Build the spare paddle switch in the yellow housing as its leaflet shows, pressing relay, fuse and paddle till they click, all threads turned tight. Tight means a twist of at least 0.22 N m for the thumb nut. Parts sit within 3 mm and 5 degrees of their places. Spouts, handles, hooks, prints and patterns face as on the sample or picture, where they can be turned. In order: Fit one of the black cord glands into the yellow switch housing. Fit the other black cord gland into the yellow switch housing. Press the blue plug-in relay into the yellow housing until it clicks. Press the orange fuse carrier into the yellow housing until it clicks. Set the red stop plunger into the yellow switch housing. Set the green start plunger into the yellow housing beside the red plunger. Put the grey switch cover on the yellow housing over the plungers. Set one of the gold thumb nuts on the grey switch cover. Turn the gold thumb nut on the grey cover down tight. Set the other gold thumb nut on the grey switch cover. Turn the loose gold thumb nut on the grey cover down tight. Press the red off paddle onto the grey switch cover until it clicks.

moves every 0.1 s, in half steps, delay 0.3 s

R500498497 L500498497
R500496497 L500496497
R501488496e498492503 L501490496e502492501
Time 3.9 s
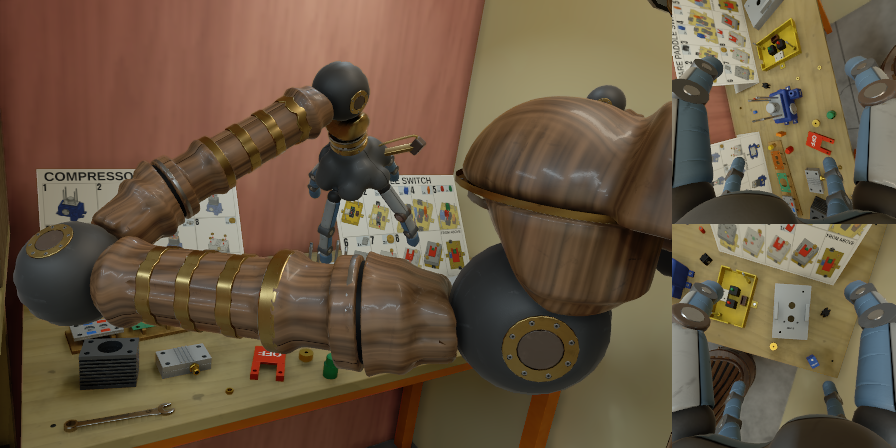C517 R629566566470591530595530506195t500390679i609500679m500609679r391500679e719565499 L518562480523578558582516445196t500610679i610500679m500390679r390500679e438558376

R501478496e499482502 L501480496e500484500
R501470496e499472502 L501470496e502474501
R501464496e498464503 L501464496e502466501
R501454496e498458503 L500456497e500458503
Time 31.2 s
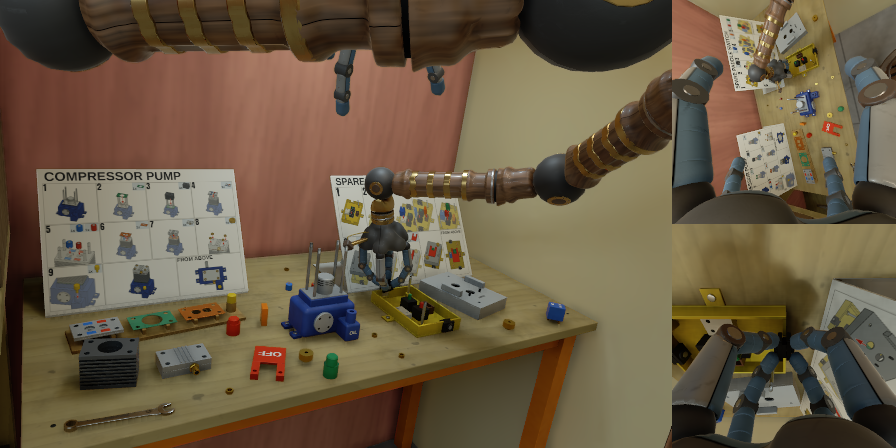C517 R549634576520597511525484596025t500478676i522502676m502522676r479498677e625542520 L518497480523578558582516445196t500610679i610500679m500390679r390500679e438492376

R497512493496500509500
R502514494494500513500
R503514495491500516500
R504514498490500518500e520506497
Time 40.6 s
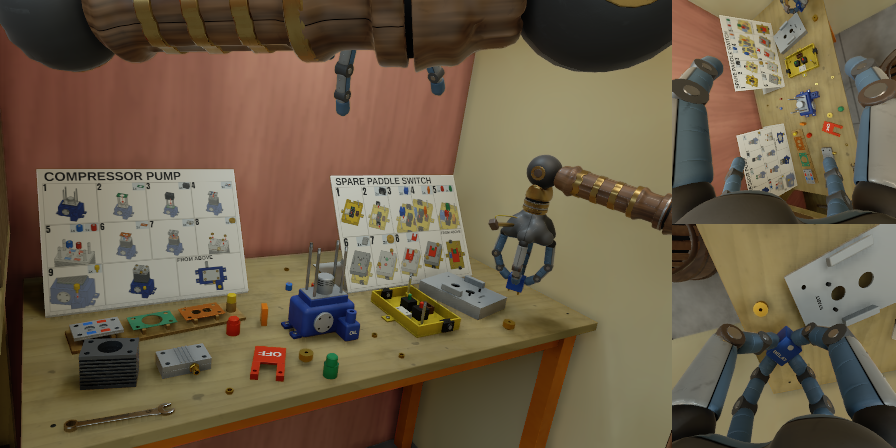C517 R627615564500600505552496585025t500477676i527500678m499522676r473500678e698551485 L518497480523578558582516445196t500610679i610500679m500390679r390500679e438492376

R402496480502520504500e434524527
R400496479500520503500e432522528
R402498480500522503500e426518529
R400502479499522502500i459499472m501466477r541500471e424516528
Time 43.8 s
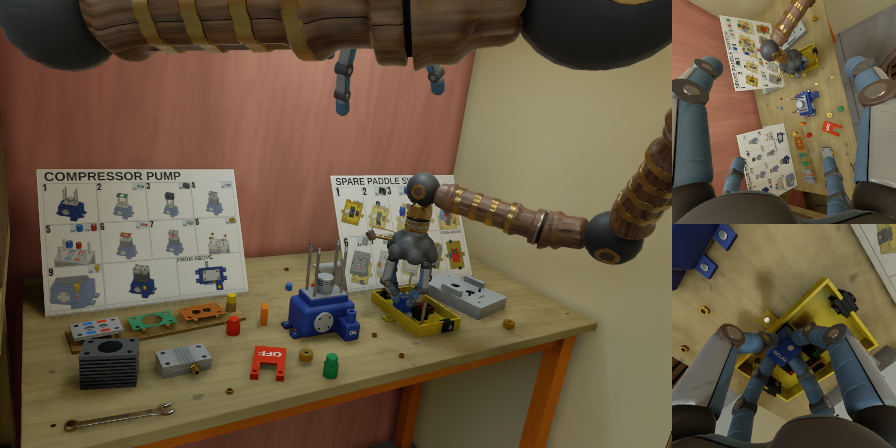C517 R558633552498600500587502549025t500477676i527499677m500522676r474500677e649565498 L518497480523578558582516445196t500610679i610500679m500390679r390500679e438492376

R503518492
hold
hold
R502512494e497496508
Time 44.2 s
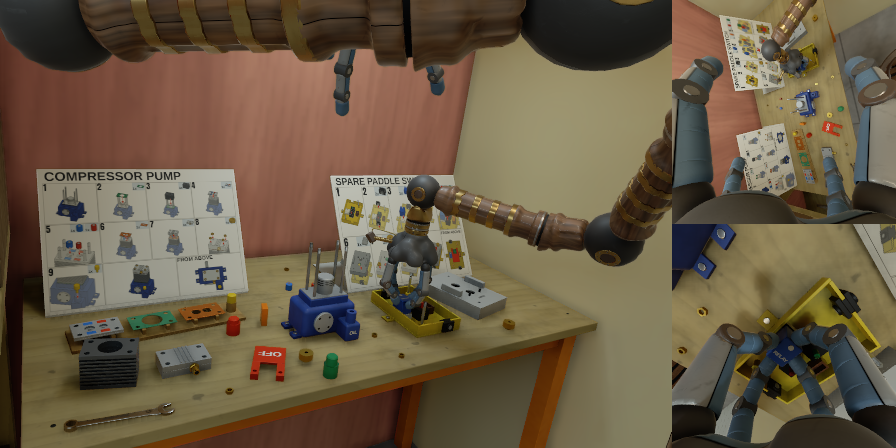C517 R558635552498600500587502549025t500478675i527500677m500522675r474500677e649566497 L518497480523578558582516445196t500610679i610500679m500390679r390500679e438492376

R502504494
R501498496500500500500
R501494496
R502494497
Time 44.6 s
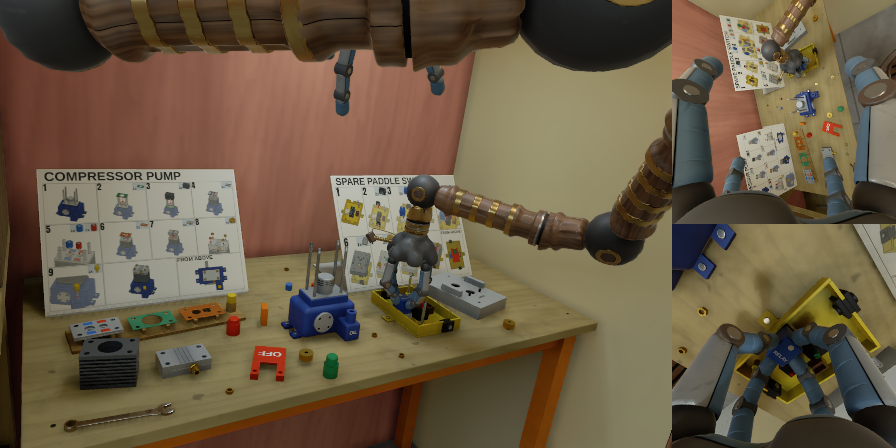C517 R558635552498600500587502549025t500478676i527500677m500522676r474500677e649565498 L518497480523578558582516445196t500610679i610500679m500390679r390500679e438492376

hold
hold
hold
Rt500518489i468500481m500472482r532500481
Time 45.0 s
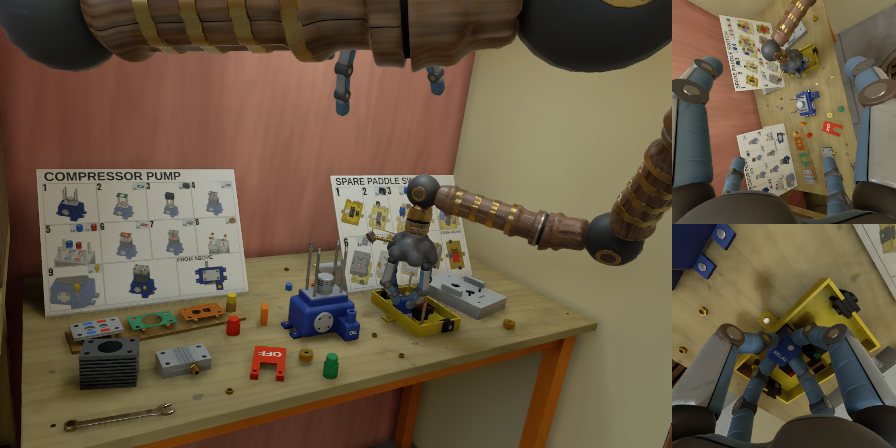C517 R558635552498600500587502549025t500478676i527499677m500522676r474500677e649565498 L518497480523578558582516445196t500610679i610500679m500390679r390500679e438492376

R500496497t500506497i488500495m500490495r512500495
Rt500499500i500500501m500501500r499500500
Rt500499500i501500500
Rt500499499i501500499m500501499r499500499
R501500498t500498499i501500499m500501499r499500499
Ri502500499m500502499r498500499
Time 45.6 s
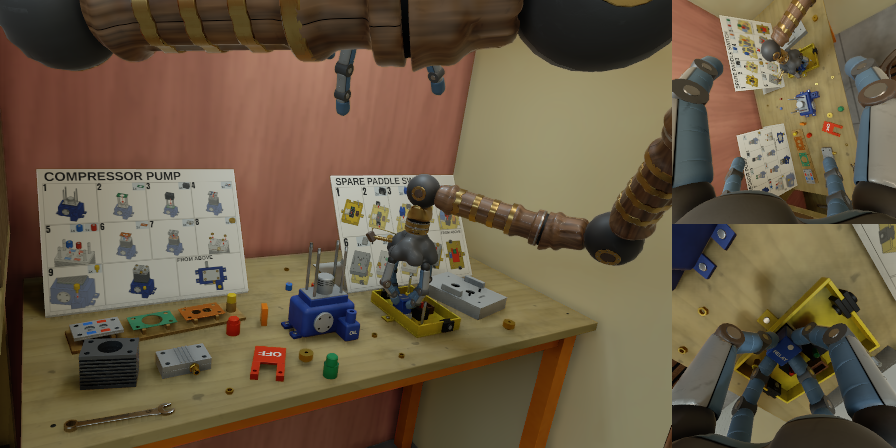C517 R558634552498600500587502549029t500476676i529499679m500524677r472500678e649565498 L518497480523578558582516445196t500610679i610500679m500390679r390500679e438492376

Rt500498500
Rt500499500i501500500m500501500 L502502497t500497500i497500500m500503500r503500500
Rt500498502i501500501m500503502r499500501 L502516494499498504500t500492500i491500500m500509500r509500500
Rt500496502i502500501m500505502r498500501 L504534491497494508500t500488500i488500500m500512500r512500500
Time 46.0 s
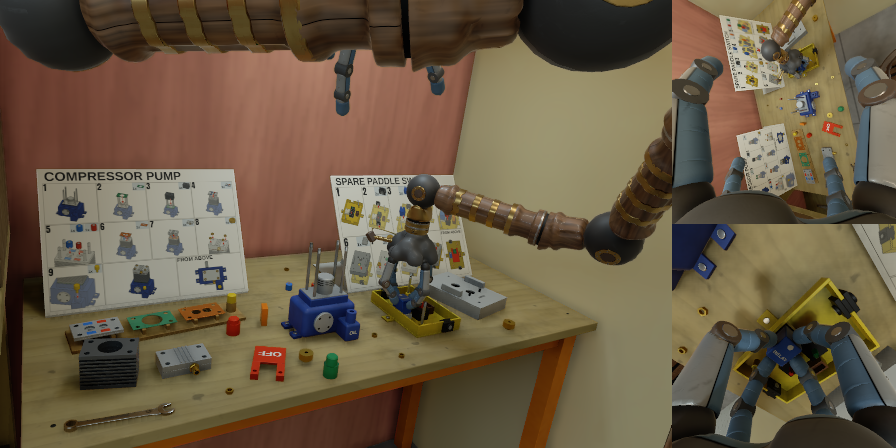C517 R558634552498600500587502549033t500473676i531499678m500526675r470500677e649565498 L518497480523578558582516445196t500610679i610500679m500390679r390500679e438492376

Rt500495502m500506502r498500501 L506550487494486515500t500490500i489500500m500511500r511500500
Rr498500501 L509562484492480521500t500492500i489500500m500511500r511500500
Rt500497501i501501500m500503501 L510570485492478521500t500495500i489500500m500511500r511500500
L510576485493478517500t500495500i489500500m500511500r511500500e510496534
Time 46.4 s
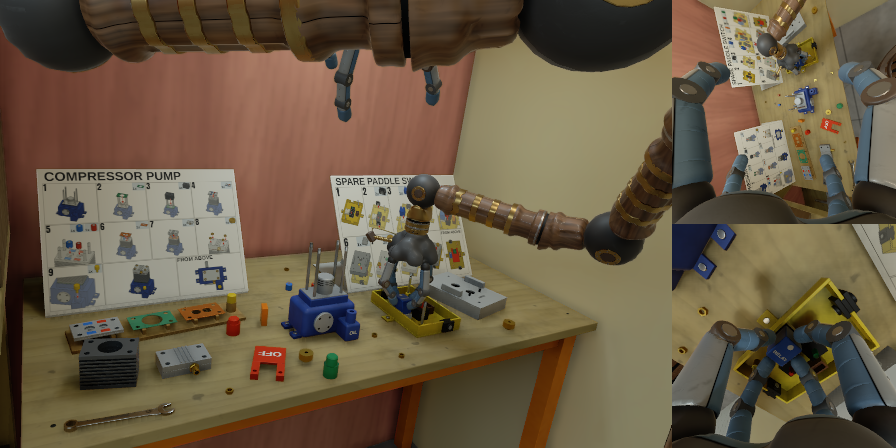C517 R558634552498600500587502549039t500470677i532499678m500529677r468500678e649565498 L518502479518580557583519448179t500599679i599500679m500401679r401500679e438492376

Rm500501501 L510580482495478511500t500494500i489500500m500511500r511500500e513518531
L505580482497480505500t500492500i489500500m500511500r511500500e512534518
L505580482497482500500t500492500i488500500m500512500r511500500e505546503
L504580481500484497500t500491500i488500500m500512500r512500500e506556492
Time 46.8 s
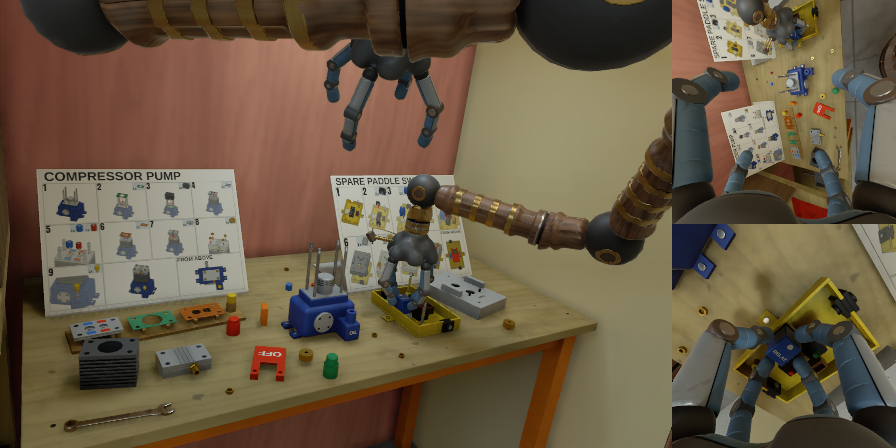C517 R558634552498600500587502549047t500467678i533500678m500533678r467500678e649565498 L520521476495584554588529463155t500590679i584500679m500416679r416500679e440490384

L504582481502486494500t500491500i488500500m500512500r512500500
L504580483502486494500t500491500i488500500m500512500r512500500
L504580483500486493500t500491500i488500500m500512500r512500500
L506580485501488491500t500491500i488500500m500512500r512500500
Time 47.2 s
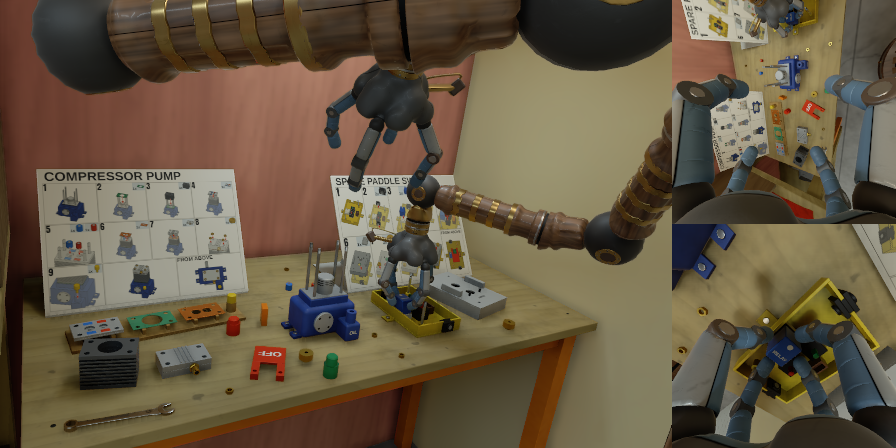C517 R558634552498600500587502549047t500467678i533500678m500534679r467500678e649565498 L520539473490585552593527474130t500579679i570500679m500430679r430500679e441501383

L503582485501488491500t500489500i488500500m500512500r512500500e512568462
L504582483501488491500t500488500i488500500m500512500r512500500e516568463
R501498496 L504580483499488492500t500488500i487500500m500513500r513500500e516560467
L504580483497488490500t500487500i487500500m500513500r513500500e517554468
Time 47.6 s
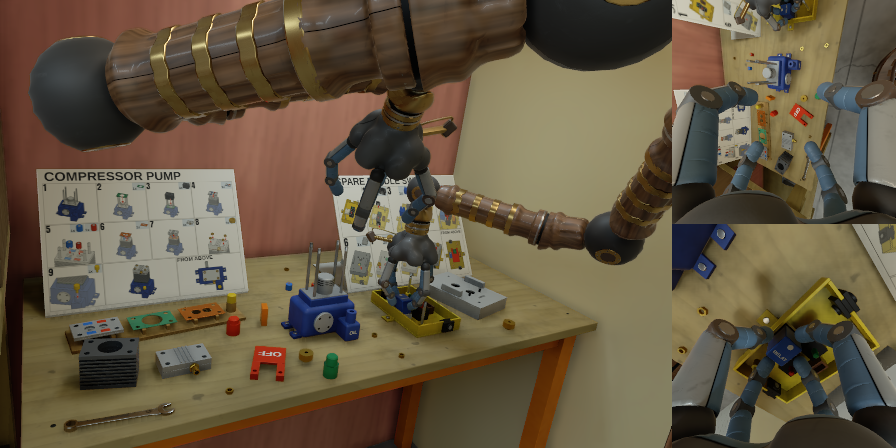C517 R558634552498600500587502549047t500467678i533500678m500534679r467500678e649565498 L521555471490585552596522483108t500569679i558500679m500442679r442500679e443511379

L503580485494486491500t500487500i487500500m500513500r513500500e517550473
L504580488491486491500t500487500i487500500m500513500r513500500e518546481
L504580488490488490500t500487500i494500500m500506500r506500500e520540485
L504580488485488490500t500487499i495500499m500505499r505500499e518538488
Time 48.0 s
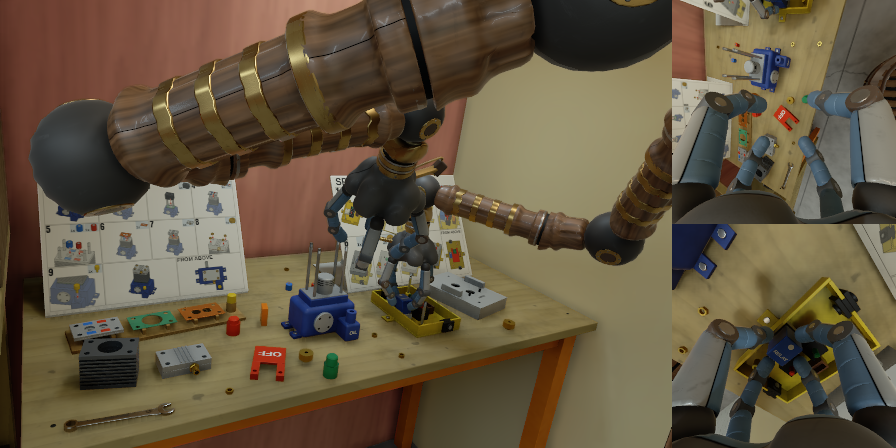C517 R558634552498600500587502549047t500467678i533500678m500534679r467500678e649565498 L522575468490587549599515494072t500551679i541500679m500459679r459500679e447528370

L504580488485486490500t500497499i494500498m500506498r506500498e522536493
L504580488487486491500t500490495i480500492m500520492r520500492e522536493
L504578488490488493500t500496500i499500500m500501500r501500500e521536488
L504580488493488493500t500498501i505500502m500495502e521536483
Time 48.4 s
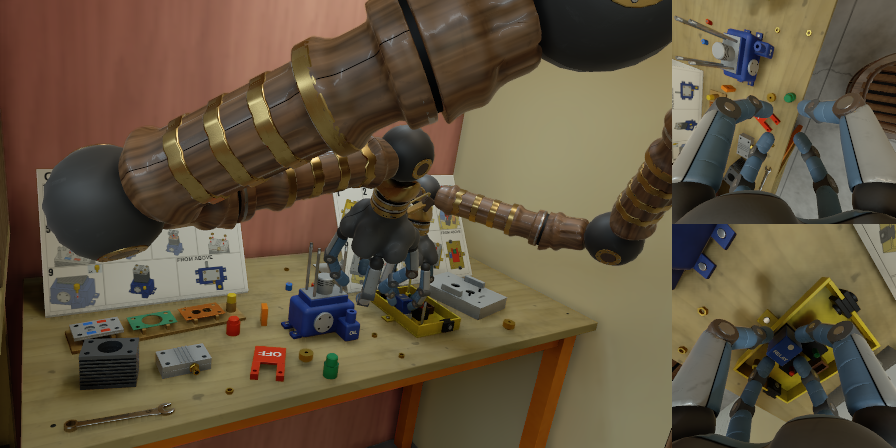C517 R558634552498600500587502549047t500467678i533500678m500534679r467500678e649565498 L523594465493592539600507503049t500536679i532500679m500468679r468500679e452537367

L502578487499488494500t500501503e522534476
L502574487504490498500t500497499i495500498m500505498r505500498e521532471
L504556488t500489494i482500491m500518491r518500491e516524477
L501536491503498500500t500499500i502500501m500498501r498500501
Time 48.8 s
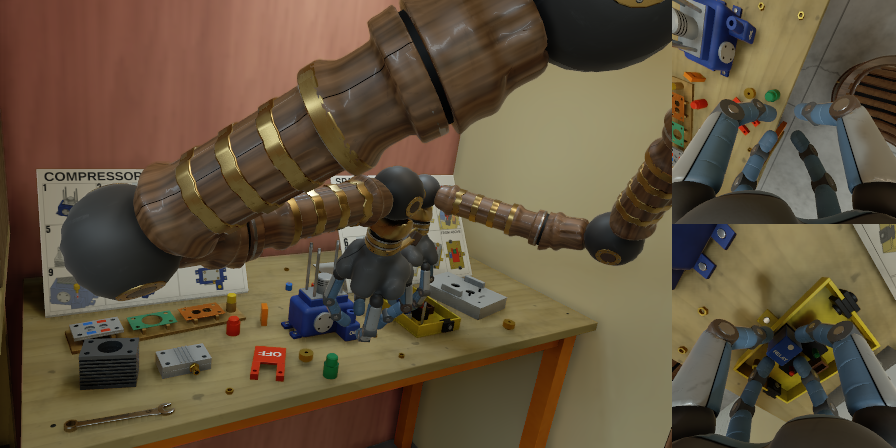C517 R558634552498600500587502549047t500467678i533500678m500534679r467500678e649565498 L523610464494594533599503511043t500533678i529500678m500471678r471500678e455543365

L501518496
R500496497t500502500i498500500m500497500r502500500
R500482497t500504500i496500500m500496500r504500500 L500498497
R497464493502498501500m500496500
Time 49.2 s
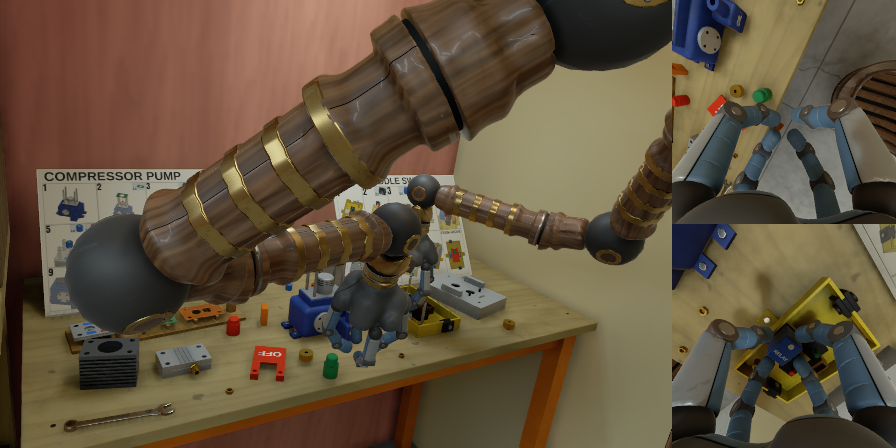C517 R558634552498600500587502549047t500467678i533500678m500534679r467500678e649565498 L524621462493593535599502515037t500530678i527500677m500473677r474500677e459549360

R492446477503492502500t500506498i491500497m500491496r509500497 Lr499500500
R483434459505486503500t500501500i499500500m500499500r501500500e508494506
R470432438509478504500t500504498i494500497m500493497r506500497e507496505
R462434425513472506500t500508496i488500494m500487494r512500494e503498502
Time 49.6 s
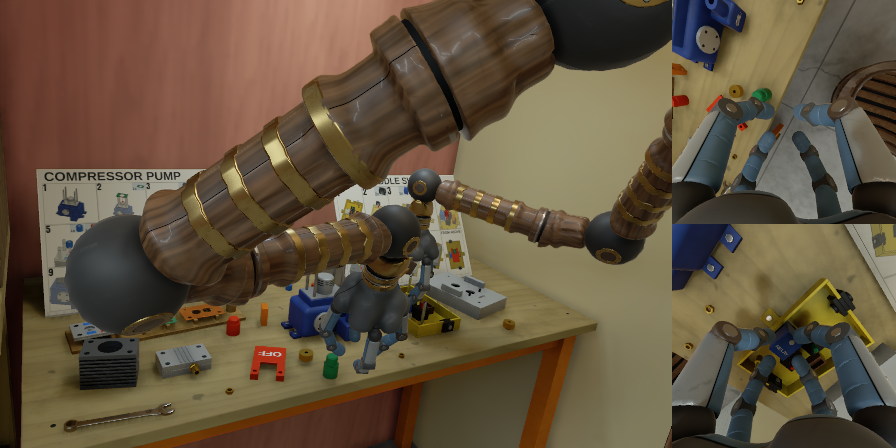C517 R557629551497600501586502550040t500470678i530500678m500530679r470500678e649565498 L524621462493593535599502515043t500531678i531500679m500469679r469500679e459549360

R456440420513468506500t500500501i500500501m500499500r501500500e497500500
R451448419513466506500t500501500i498500500m500498500r503500500e489498505
R443454421513464506500t500494504i509500505m500510505r490500505e482494512
R437458422511462508500t500496502e474492516
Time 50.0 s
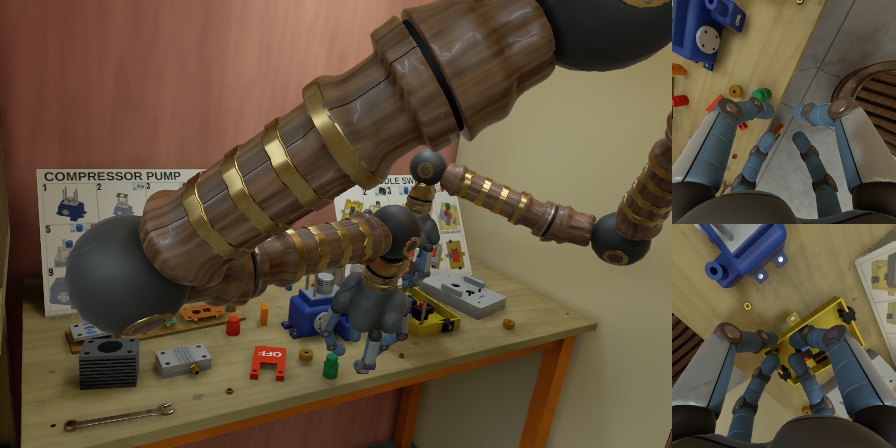C517 R550615538492599508576501565022t500477675i520500674m500519674r480500674e652565498 L524621462493593535599502515043t500531678i531500679m500469679r469500679e459549360

R431464427511462508500e465488522
R426468431513462506500m500503501e453484526
R419474434511460505500e440480529
R414480437509460504500e430476529
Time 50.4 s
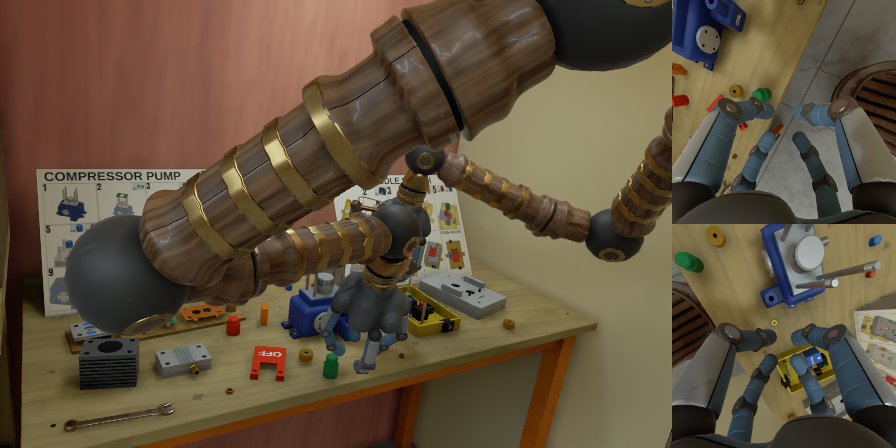C517 R537605521484598515555497583035t500472679i527500679m500527678r472500678e649564499 L523621462493593535599502515043t500531678i531500679m500469679r469500679e459549360

R411484445507462500500e418472530
R407488452507464497500e408466531
R402498463506466495500e398460526
R402508475506470492500e393456520
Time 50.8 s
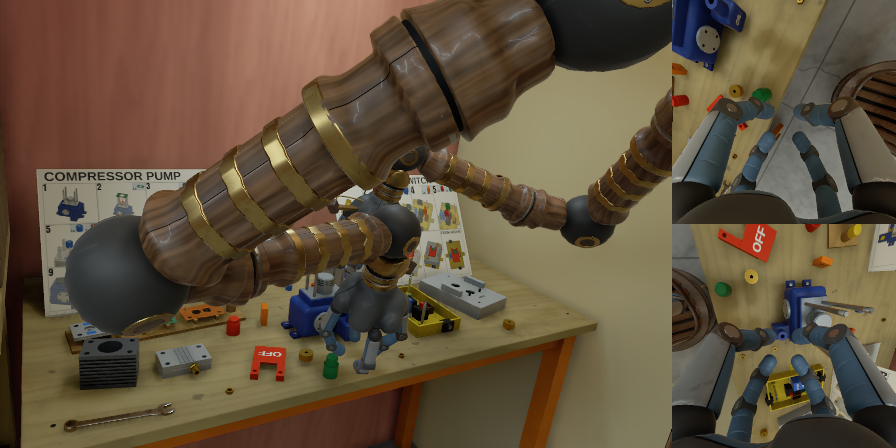C517 R516600507477596517525489596038t500471679i529500679m500529679r471500679e632558507 L523621462493593535599502515043t500531678i531500679m500469679r469500679e459549360

R405522499502476490500e394456511
R411534523498482486500e394456504
R420544541498490482500e395454497
R430550551499494480500e394454487
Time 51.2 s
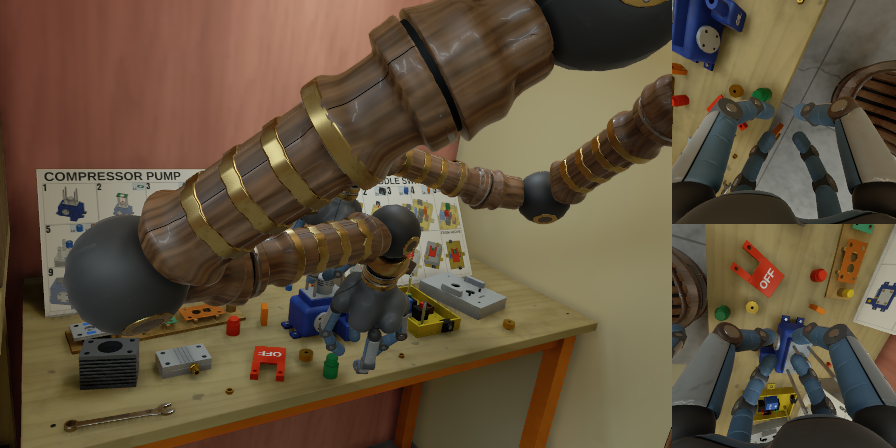C517 R497601501480597516504485599038t500471679i529500679m500529679r471500679e615551512 L523621462493593535599502515043t500531678i531500679m500469679r469500679e459549360

R442550555502492480500e400456479
R457550558506490477500e403456471
R468552556509488480500e410462464 L504498498
R479558554508486481500e419472455
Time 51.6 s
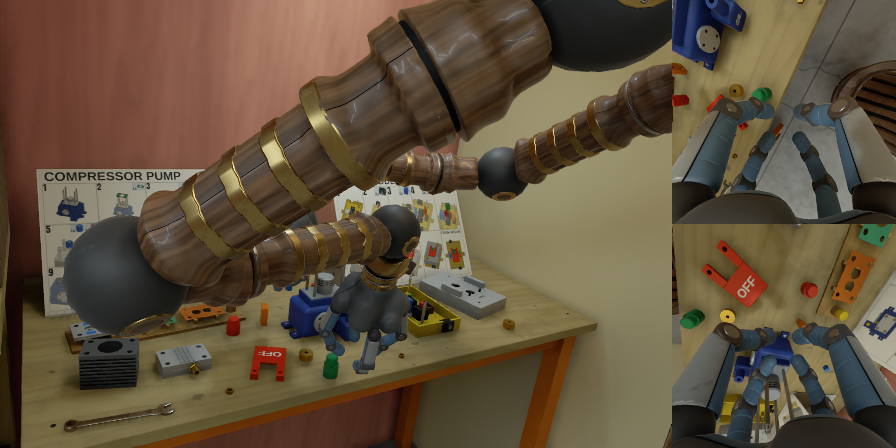C517 R478613512496599513492486599038t500471679i529500679m500529679r471500679e586539510 L523621462493593535599502515043t500531678i531500679m500469679r469500679e459549360

R489556546508488486500e430482453
R498546530506492492500e453492462
R503530517
hold
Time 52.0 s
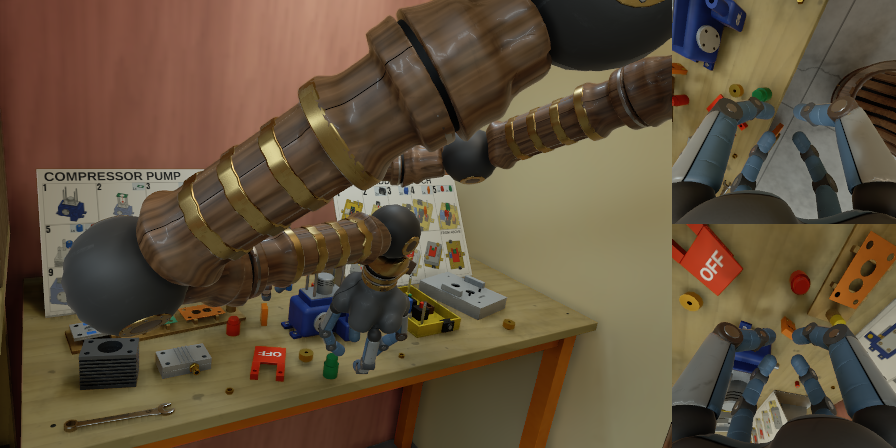C517 R473624522509598518481484597038t500471679i529500679m500529679r471500679e571533503 L523621462493593535599502515043t500531678i531500679m500469679r469500679e459549360

hold
R506498502
hold
hold
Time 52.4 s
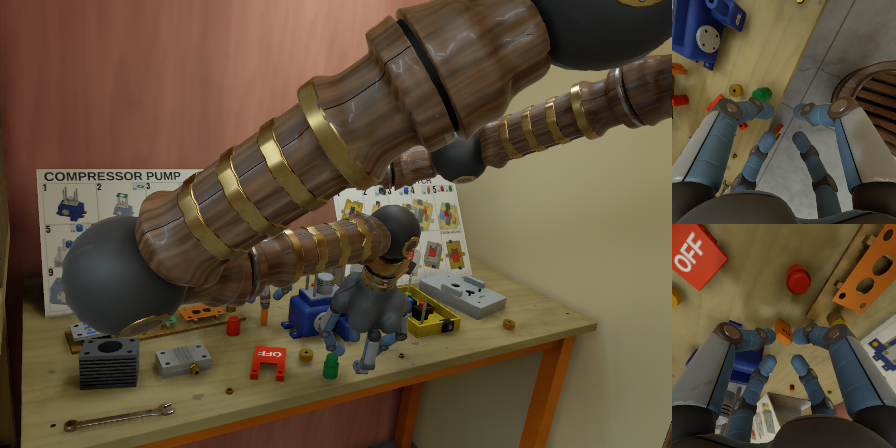C517 R472629525510597520478483596038t500471679i529500679m500529679r471500679e566532499 L523621462493593535599501514043t500531678i531500679m500469679r469500679e459549360

hold
R504500501
hold
L506498499
hold
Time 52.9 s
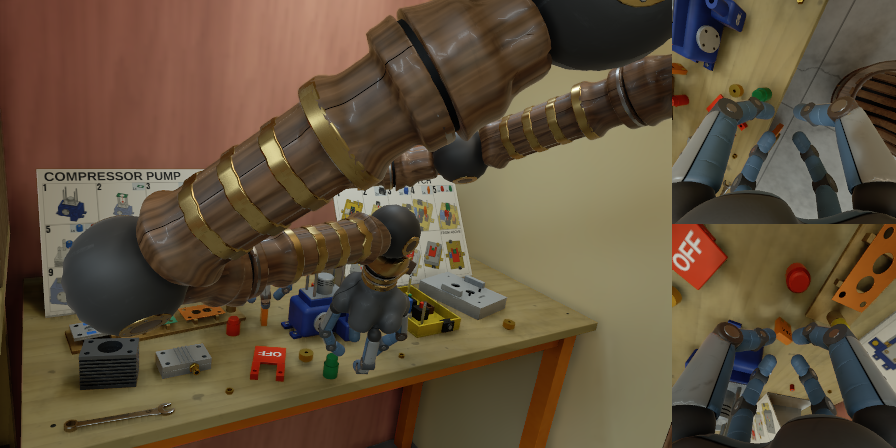C517 R472629525510597520478483596038t500471679i529500679m500529679r471500679e566532499 L523621462493593535599501515043t500531678i531500679m500469679r469500679e459549360

hold
R506506499
R504516501
R504524501
